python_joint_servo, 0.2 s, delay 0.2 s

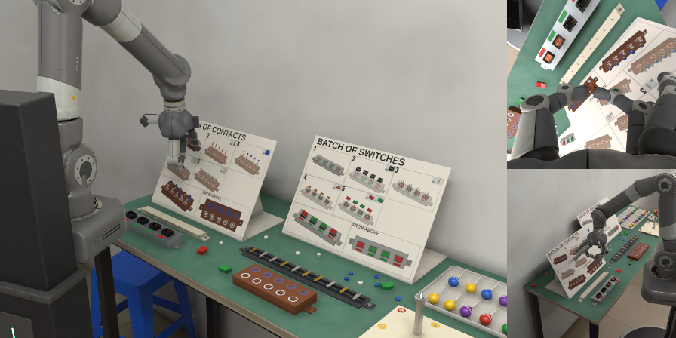R joints 3 2 -10 130 -8 50 -46, 453 -76 191, 11 3 -99, 95 28 11, 6, tips 0 -17 158, 30 115 164, 0 13 160, -30 115 164. Torso joints 725. Base. Camera -922 -872 760, 87 36 -35, 38 -93 -1
arm.servo_j([0.059, 0.032, -0.174, 2.262, -0.138, 0.875, -0.808])
arm.gripper.move(0.006)
arm.move_thumb(0.000, -0.017, 0.158)
arm.move_index(0.030, 0.115, 0.164)
arm.move_middle(0.000, 0.013, 0.160)
arm.move_ring(-0.030, 0.115, 0.164)
torso.move(0.725)
base.move(0.000, 0.000, 0.000)

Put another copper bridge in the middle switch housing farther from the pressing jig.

arm.servo_j([-0.047, 0.087, -0.110, 2.454, -0.090, 0.633, -0.126])
arm.gripper.move(0.004)
arm.move_thumb(0.000, -0.016, 0.157)
arm.move_middle(0.000, 0.012, 0.160)
arm.move_ring(-0.030, 0.115, 0.165)
